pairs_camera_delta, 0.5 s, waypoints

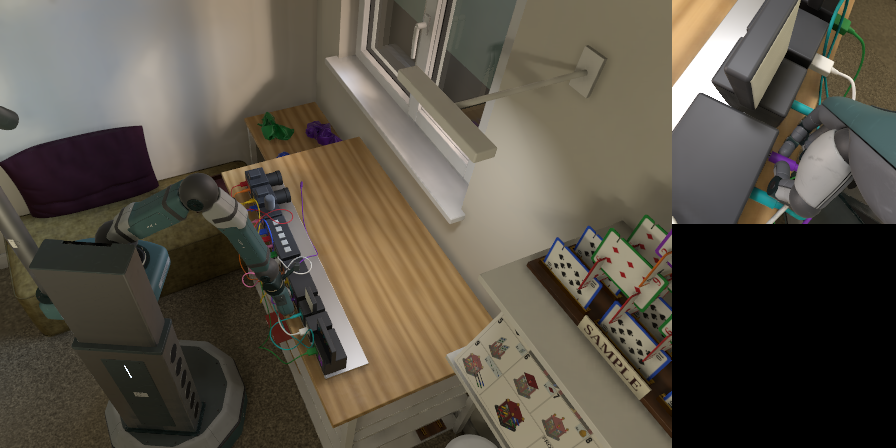R -156 263 1794, 7 9 99, 22 97 -10, 0, tips 16 34 106, 19 54 108, 7 45 63. Base. Camera 2351, 4 -66 -75

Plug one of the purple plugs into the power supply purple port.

position x=+6 y=+0 z=+1 rotation rx=+0.0 ry=+0.0 rz=-0.1 grip=+1 thumb thumb_x=+4 thumb_y=+17 thumb_z=-10 index index_x=+5 index_y=-20 index_z=-17 middle middle_x=+0 middle_y=+0 middle_z=+0 | base forward=+0 left=+0 turn_left=+0.0
